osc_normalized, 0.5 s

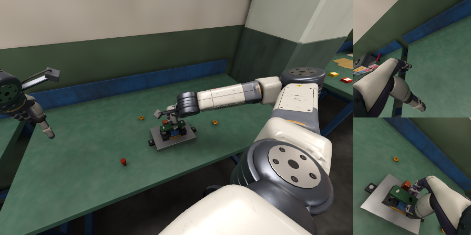R 450 -390 91, 2 0 -100, 91 -40 1, 24, tips 15 28 124, 23 67 125, 6 68 124, -10 42 56, -22 42 51. L 625 -2 252, 0 0 -100, -100 0 0, 96, tips 15 12 123, 21 -106 124, 4 -106 125, -13 -107 122, -28 -104 102. Base. Head -46 43. Camera 108 -60 582, 51 -53 -68, -72 -69 0

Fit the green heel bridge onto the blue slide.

[-0.001, 0.001, -0.047, 0.000, 0.000, 0.000, 0.80, 0.000, 0.000, 0.000, 0.000, 0.000, 0.000, 0.000, 0.000, 0.000, 0.000, 0.000, 0.000, 0.000, 0.000, 0.000, 0.000, 0.000, 0.000, 0.000, 0.000, 0.000, -1.00, 0.000, 0.000, 0.000, 0.000, 0.000, 0.000, 0.000, 0.000, 0.000, 0.000, 0.000, 0.000, 0.000, 0.000, 0.000, 0.000, 0.000, 0.000, 0.000, 0.000]
